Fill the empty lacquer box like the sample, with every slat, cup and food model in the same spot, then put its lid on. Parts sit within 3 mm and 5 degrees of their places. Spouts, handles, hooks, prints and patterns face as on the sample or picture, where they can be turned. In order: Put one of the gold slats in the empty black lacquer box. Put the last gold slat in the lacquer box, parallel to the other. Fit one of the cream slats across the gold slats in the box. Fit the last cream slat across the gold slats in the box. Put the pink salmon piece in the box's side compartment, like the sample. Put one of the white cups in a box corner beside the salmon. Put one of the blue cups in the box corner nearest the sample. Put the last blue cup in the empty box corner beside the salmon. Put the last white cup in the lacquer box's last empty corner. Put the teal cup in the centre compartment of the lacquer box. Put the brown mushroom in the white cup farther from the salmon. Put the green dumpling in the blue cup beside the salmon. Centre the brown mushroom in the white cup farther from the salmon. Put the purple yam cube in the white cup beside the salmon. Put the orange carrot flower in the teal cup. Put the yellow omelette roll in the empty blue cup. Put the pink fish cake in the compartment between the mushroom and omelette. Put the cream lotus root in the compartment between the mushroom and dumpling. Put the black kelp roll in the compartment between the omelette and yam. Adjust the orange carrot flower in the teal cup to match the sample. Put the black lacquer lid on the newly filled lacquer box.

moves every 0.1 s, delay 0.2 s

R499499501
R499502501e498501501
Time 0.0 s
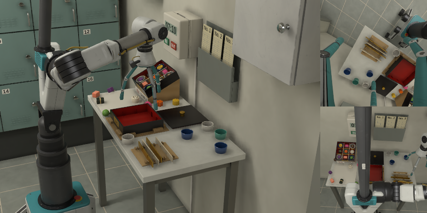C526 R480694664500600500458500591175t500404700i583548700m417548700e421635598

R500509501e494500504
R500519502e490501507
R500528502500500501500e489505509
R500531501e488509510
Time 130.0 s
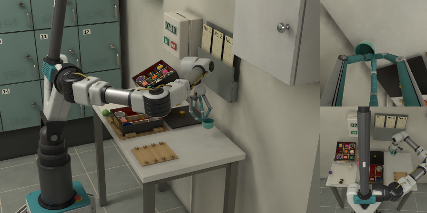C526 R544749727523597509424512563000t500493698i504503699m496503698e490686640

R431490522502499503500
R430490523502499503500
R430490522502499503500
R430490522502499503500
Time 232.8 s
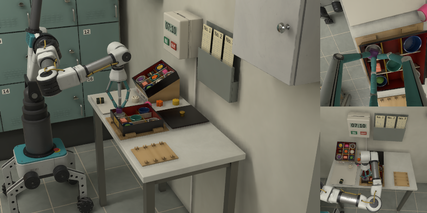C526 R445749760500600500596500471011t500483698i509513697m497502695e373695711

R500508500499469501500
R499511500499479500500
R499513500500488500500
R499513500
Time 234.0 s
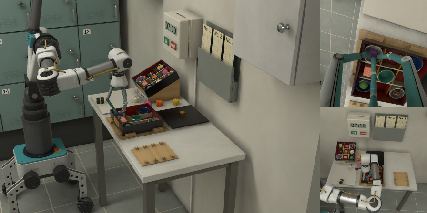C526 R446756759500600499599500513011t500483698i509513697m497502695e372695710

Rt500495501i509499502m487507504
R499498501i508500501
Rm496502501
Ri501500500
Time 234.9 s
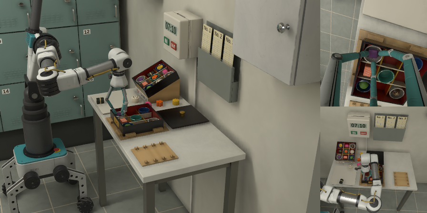C526 R446756759500600499599500513031t500478699i519511699m481511699e372695710

R498486502500509500500m501499500
R497487503500519500500
R496490503501526500500e500503500
R496494503501526499500
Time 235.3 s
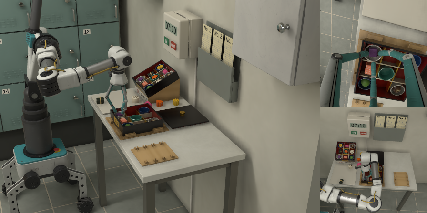C526 R446753759500600499600500507030t500478699i519511699m481511700e373695711

R497498502501521499500
R497500502500513500500
R498500502500507500500
hold
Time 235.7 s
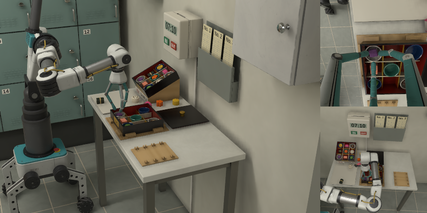C526 R445751760500600500598500481030t500478699i519511699m482511699e372695710

hold
hold
hold
R499503500
R499507500
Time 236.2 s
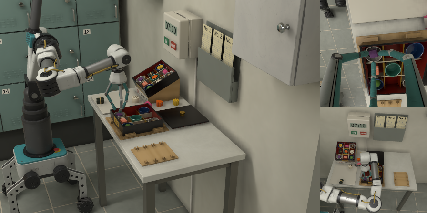C526 R445751760500600500597500477030t500478699i519511699m482511699e372695710

R498511499
R498511500
R498510500
R499507501
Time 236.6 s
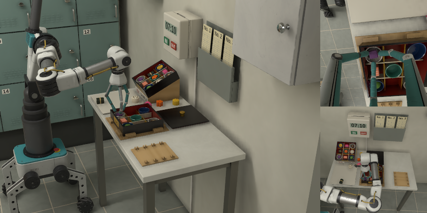C526 R445754760500600500597500477030t500478699i519511699m482511699e372695710

R499504500
hold
hold
Rt500501500i498499500m502499500
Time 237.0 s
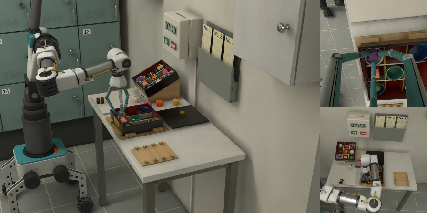C526 R445756760500600500597500477029t500479699i518511699m482511699e371695710

Rt500504500i496498500m504498500
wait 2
Rt500502499i496497498m504497498
Rt500507498i490494496m511494496
Rt500508498i489493496m511493496
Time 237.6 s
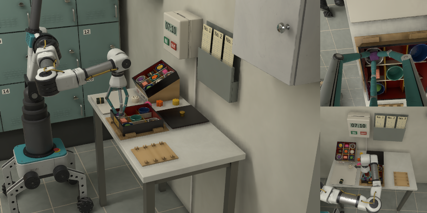C526 R445756760500600500597500477021t500482699i514509699m486508699e371695710

Rt500509497i488493496m512493496
Rt500510497i487492496m513492496
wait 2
R499499501
R499498501
R499497501
R499496501
Rt500508498i489493496m511493496
R499496500500502500500
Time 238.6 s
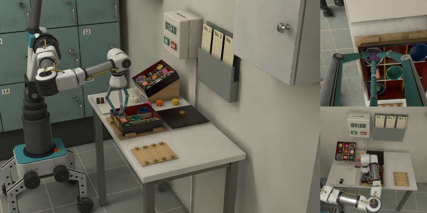C526 R445756760500600500597500477020t500482699i514509699m487508699e371695710

R498497500500509500500t500509498
R498498500500515500500
R498498500500514500500
R499498500500509500500
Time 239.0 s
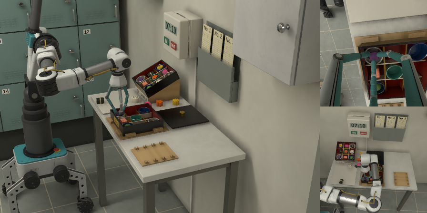C526 R445756760500600500597500474020t500482699i514509699m487508699e371695710

R499499500t500510497i488492495m512492495
hold
R499500501m513492495
R499500501
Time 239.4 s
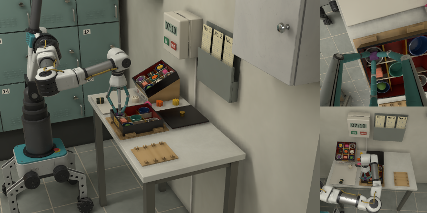C526 R445756760500600500593500463020t500482699i514509699m487508699e371695710

R499500501
hold
hold
hold
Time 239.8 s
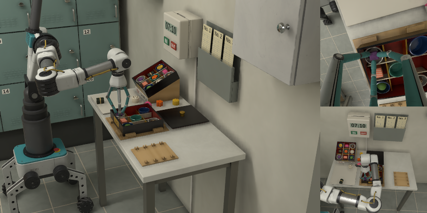C526 R445756760500600500593500463020t500482699i514509699m487508699e371695710

Rt500509497i489492495m511493495
Rt500504499i495496498m504497498
Rt500498500i503500500m497501500
Rt500496501i505502501m494503501
Rt500495501i506503501m493503501
Rt500497500i504502500m496502500
Rt500499500i501501500m499500500
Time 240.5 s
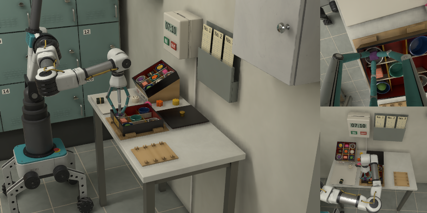C526 R445756760500600500593500463025t500480699i516509699m484509699e371695710

R498498501
R498497501
R498494501
R499489501
R503482503e509503502
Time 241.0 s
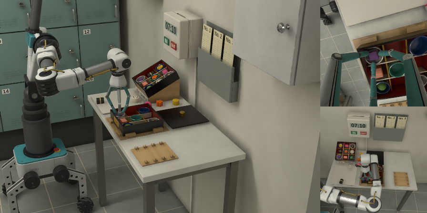C526 R445756760500600500593500463032t500478700i519511700m480511700e371695710

R509477507e515500503
R522477517502499499500e529496507
R535479527504497499500
R546485535506495498500
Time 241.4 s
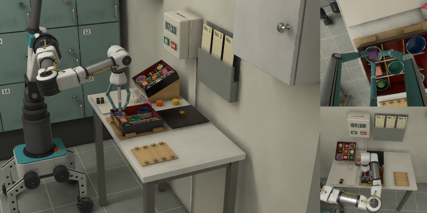C526 R446751761500600500593500463032t500478700i519511700m480511700e376695711

R552490540508494498500
R555495542509494497500
R556498543509494497500
R556500543509494497500
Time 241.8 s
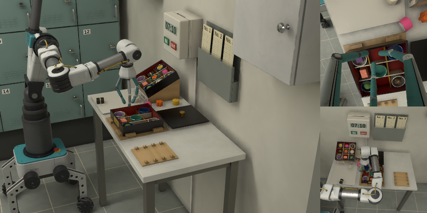C526 R461746772501600507595501467032t500478700i519511700m480511700e391691716

R556500543509494496500
R556501543509494496500
R555502542509494496500e541493529
R551507541508495496500
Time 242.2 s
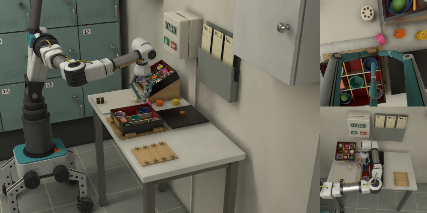C526 R480747786503598517597502474032t500478700i519511700m480511700e406688724

R544510537507496496500
R531513527
R517514518
R507510509
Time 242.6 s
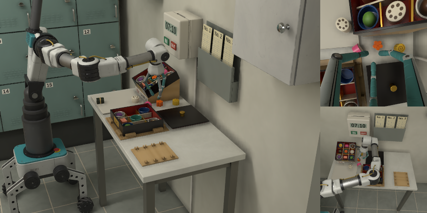C526 R496749799504597526598501480032t500478700i519511700m480511700e418687733

hold
hold
hold
hold
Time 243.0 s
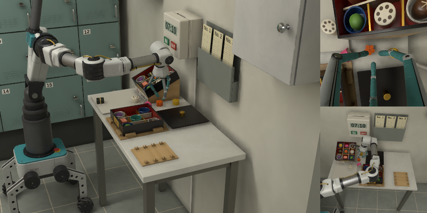C526 R499752802505596527598500480032t500478700i519511700m480511700e419687735

Rt500487500i492495500m508496500
Rt500486500
Rt500486500
Rt500489500
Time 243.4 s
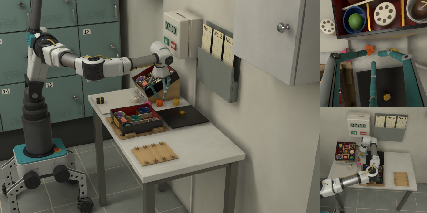C526 R500753802506596527598500480030t500466700i513508700m486508700e419687735

hold
hold
hold
hold
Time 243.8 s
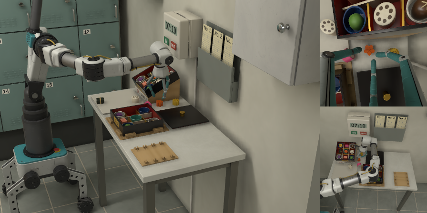C526 R500753802506596527598500480034t500456700i511507700m488507700e419687734

hold
R499502502
R499507503
R500517505
R500524506
R500525506
R500521506
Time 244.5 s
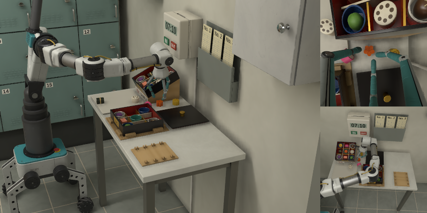C526 R500756803506596527598500480034t500456700i511507700m488507700e420688735

R499516505500500500500
R499511504
hold
hold
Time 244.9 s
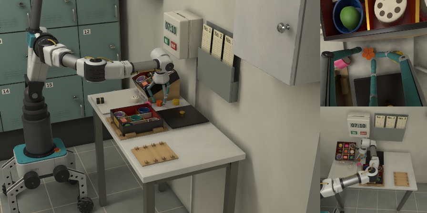C526 R500763805505596527598500480034t500456700i511507700m488507700e421690736

hold
hold
Rt500507500i496498500m504498500
hold
Rt500507500i497498500
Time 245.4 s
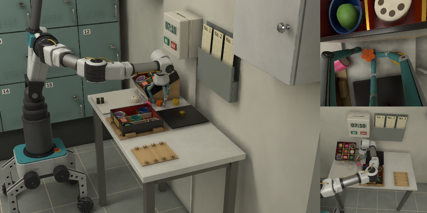C526 R500764805505596527598500480034t500456700i511507700m488507700e421690736

Rt500507500
Rt500508499i498498499m502498499
Rt500509499i497496499m503497500
R499499501i497494498m504495499
Rt500509499i496493498m503494499
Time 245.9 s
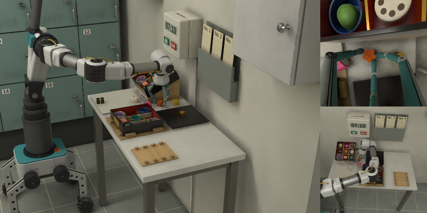C526 R500764805505596527598500480025t500464700i508506700m492506700e421690736

Ri496491498m503493498
Rm503492498
hold
hold
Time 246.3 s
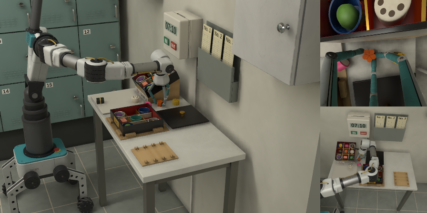C526 R500764805505596527598500480024t500464700i508505700m492505700e421690736

R498494499
R498487497
R498474494
R495463492
R481461490
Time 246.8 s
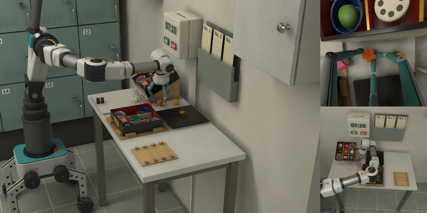C526 R500762804505596527598500480024t500463700i508505700m492504700e421690736

R465465489
R448476486
R438485486
R433493486
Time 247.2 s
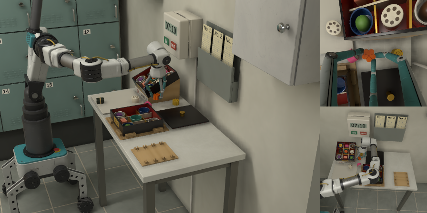C526 R492751801506596527598500480024t500463700i508505700m492504700e414688730

R430497487
R429498489
R430499493e450508474
R439506501
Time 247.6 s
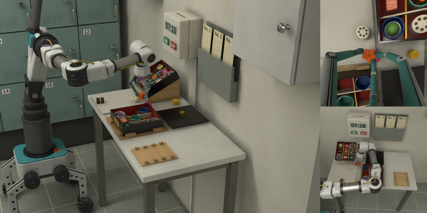C526 R470750796506596527598499480024t500463700i508505700m491504700e398690719

R451514508
R468518510
R482518507
R492512503
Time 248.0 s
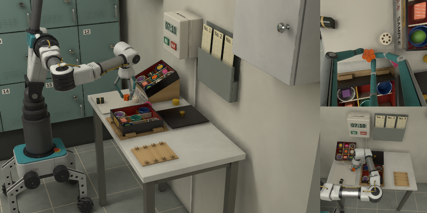C526 R454753797506596527598499480024t500463700i508505700m491504700e387691714

hold
hold
hold
hold
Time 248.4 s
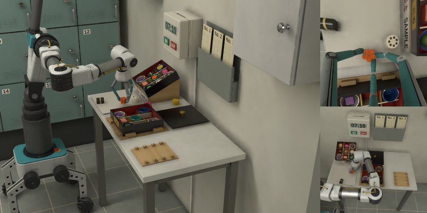C526 R452756798506596527598500480024t500463700i508505700m491504700e386691714

R499503501
R499508501499500500500
R499512501498500501500
R499513501
R499511501
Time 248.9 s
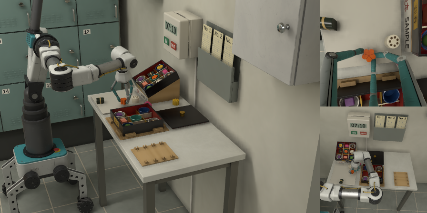C526 R452758798505596527598500480024t500463700i508505700m491504700e386691714

R499508501
R499504501
hold
hold
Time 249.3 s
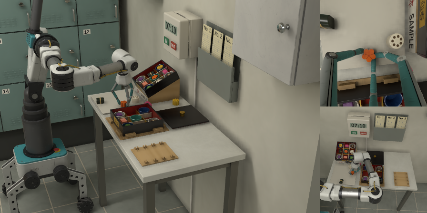C526 R452762798504597525598501480024t500463700i508505700m491504700e387691715

Rt500494500i503502500m497502500
Rt500493500i504502500m496502500
Rt500493500
R499499501t500497500
Rt500501500m500500499
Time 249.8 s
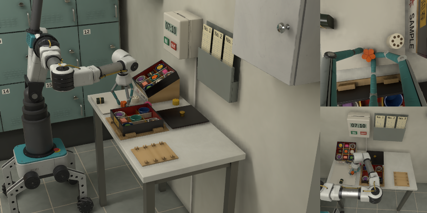C526 R452762798504597525598501480032t500457700i511506700m489506700e387691715

Rt500502499i499500499
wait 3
R499495500i501500500
R499491499
R498485498
